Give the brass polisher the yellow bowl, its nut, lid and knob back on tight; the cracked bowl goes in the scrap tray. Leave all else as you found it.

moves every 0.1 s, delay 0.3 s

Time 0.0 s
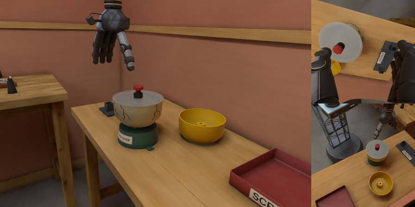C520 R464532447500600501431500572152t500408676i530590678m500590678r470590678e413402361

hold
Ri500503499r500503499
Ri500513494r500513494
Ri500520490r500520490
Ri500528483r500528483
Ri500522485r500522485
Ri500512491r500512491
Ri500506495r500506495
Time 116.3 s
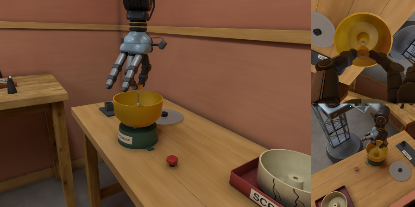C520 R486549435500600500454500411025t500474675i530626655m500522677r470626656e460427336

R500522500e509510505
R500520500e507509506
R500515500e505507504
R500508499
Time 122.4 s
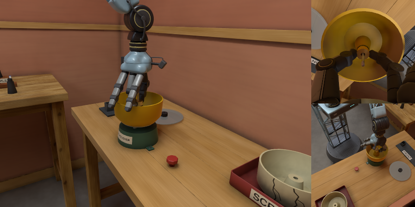C520 R486565435500600500454500411025t500474675i530626655m500522678r470626656e408419397

R500500501499522500500
hold
hold
hold
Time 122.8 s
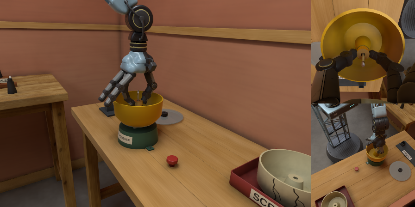C520 R486565435500600500413500451025t500474675i530626655m500522678r470626656e402422404

R500501500500498500500t500511496m500482493e496503504
R500501500500497500500t500504499m500494498e494505506
R500501501500494500500t500499500m500500501e494505507
R500501500500489500500m500501500
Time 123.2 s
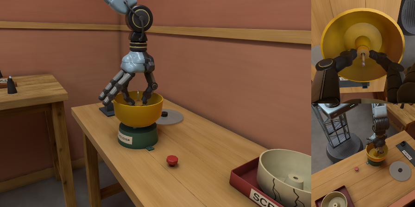C520 R486565435500600500411500454025t500474675i530626655m500522678r470626656e400424406

R500501500500479500500t500499500
R500501499500469500500t500499500m500500499
R500500499501459500500t500497500m500502500
R501499499501454500500t500493500m500507500
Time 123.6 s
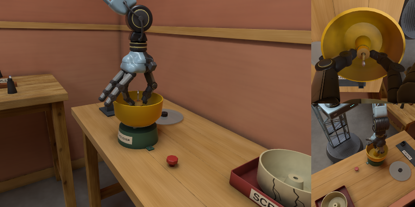C520 R486565435500600500417500444029t500473676i530626655m500525678r470626656e398425408

R500499500500451500500i500499501m500508499r500499501
R500500500500450500500m500505500
R499500500500450501500
R501500499500451501500i500499501
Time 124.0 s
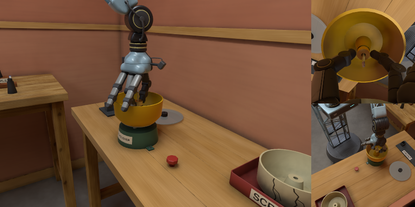C520 R486565435501600500461500408037t500469676i530626655m500529678r470626656e403421402

R500500500501451500500
R500500500501451500500
R500499500501451500500
R500499500500451501500
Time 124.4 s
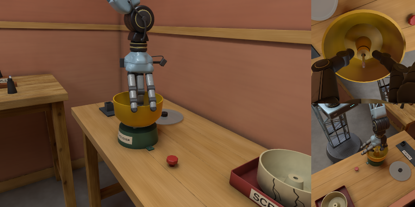C520 R486565435500600500530500405044t500466676i530625656m500533678r470625657e410418395

R499500500500450501500
R500500499500450500500
R500500499501451500500
R500500500500451501500
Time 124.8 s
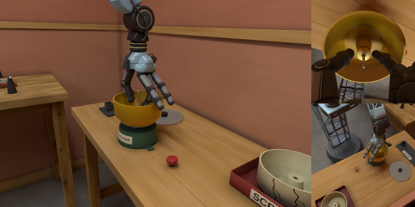C520 R486565435500600500584500446044t500466676i530625657m500533678r470625657e416416388

R500500500500451501500
R501500500500451501500
R500500499501451500500
R500500499501451500500
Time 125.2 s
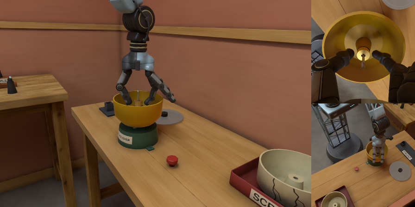C520 R486565435500600500599500514044t500466676i530625657m500533678r470625657e422415382

R500500500500451501500
R500500500500451501500
R500500500500450501500
R500499499500450500500
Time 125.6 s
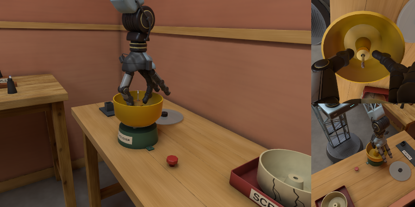C520 R486565435500600500567500574044t500466676i530625657m500533678r470625657e428415376

R501499500500451500500
R501500500501451500500
R501500500501451501500
R500500499500451501500
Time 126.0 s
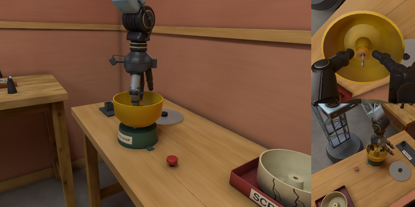C520 R486565435500600499503501600044t500466676i530625657m500533678r470625657e434416370

R500501500500451500500
R500501500500451500500
R500500500500451501500
R500500500500451501500
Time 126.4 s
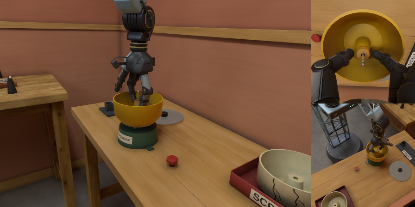C520 R487565435500600500438500579044t500466676i530625657m500533678r470625657e440417363

R500500500500450500500
R500500500500450500500
R500500500500451501500
R500501500500451501500
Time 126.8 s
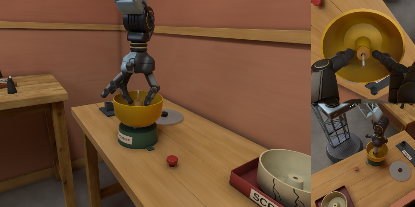C520 R487565435500600500402500521044t500466676i530625657m500533678r470625657e447420357

R500500499500451500500
R499500500501452500500e520514481
R500500500500456501500e522517479
R501500500500463501500
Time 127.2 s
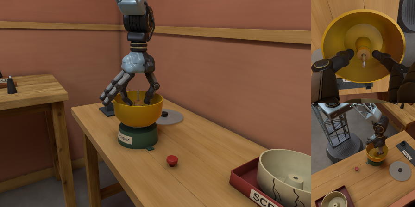C520 R487565435500600499412500453044t500466676i530625657m500533678r470625657e454424351

R500500500500478500500
hold
hold
hold
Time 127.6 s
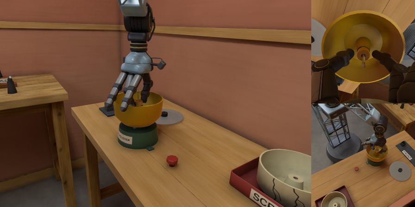C520 R487565435500600500452500412044t500466676i530625657m500533678r470625657e461430343

Rt500510500i500502499m500490500r500501499
Rm500488500
Rm500488500
Rt500504500m500491499r500501499
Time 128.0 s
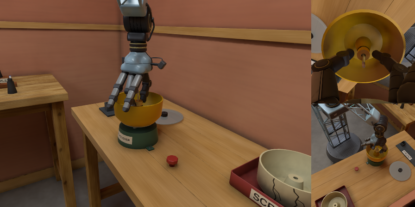C520 R487565435501600500454500411043t500466676i530625657m500533678r470625657e462430343

Rt500503500m500487498
Rt500505500m500486498
Rt500507500m500485497
Rt500509499m500482495
Rt500510497m500481493
Rt500511496
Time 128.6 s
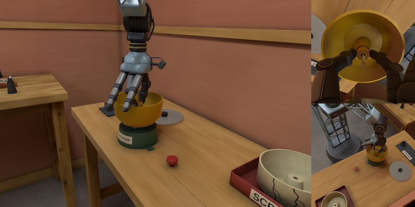C520 R486565435501600500454500411027t500473677i530625657m500523680r470626655e462430343

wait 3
R501501500500514500500
R500501500500528500500
R500501501500541500500
R500501501500547499500
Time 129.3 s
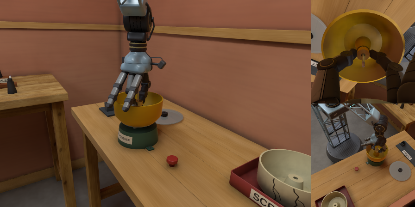C520 R486565435501600500454500411025t500474677i530625657m500523680r470626655e462430343

R500501500500550499500
R500501500500551499500
R501501500500551500500
R501501500500551500500
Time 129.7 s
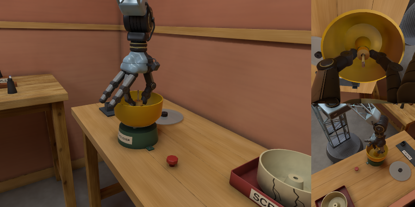C520 R487565435500600499417500444025t500474677i530625657m500523680r470626655e457426348

R501501500500550499500
R500501500500550499500
R500501500500550499500
R501501500500550499500
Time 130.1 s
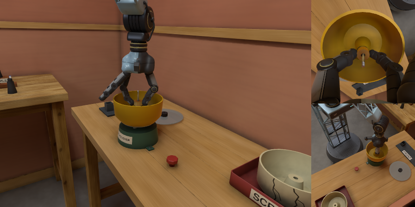C520 R486565435499600500401499513025t500474677i530625657m500523680r470626655e450421355

R501501500500550499500t500502499m500492497
R501501500499551500500t500503498m500489495
R501501500499551500500t500504497m500486494
R500501500500550500500t500506497m500482494
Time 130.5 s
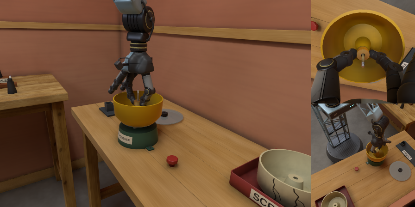C520 R486565435500600500433500574025t500474677i530625657m500523680r470626655e443418361

R500500499500550499500t500508497m500482494
R500500499500550499500t500511497m500482494
R500500499499550500500
R500500499499550500500
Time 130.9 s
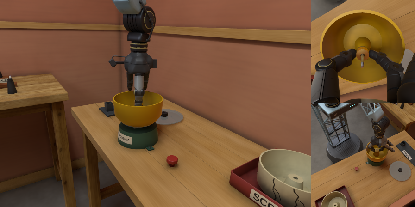C520 R486565435499600500498500600026t500473676i530625657m500522678r470626655e436416368

R500500499499550500500
R500500499500550499500
R500500499500551499500t500504500m500494499
R499500499500551500500t500506501m500491499
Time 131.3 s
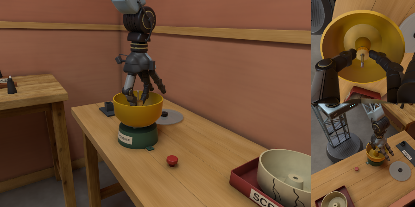C520 R487566435499600500563500577025t500473676i530625657m500522678r470626655e430416374

R499500500499550500500t500508500m500487497
R500501500499550500500t500510499m500484496e487502514
R500501500499550500500t500512497m500482494
R500501500500550500500t500513496m500481493
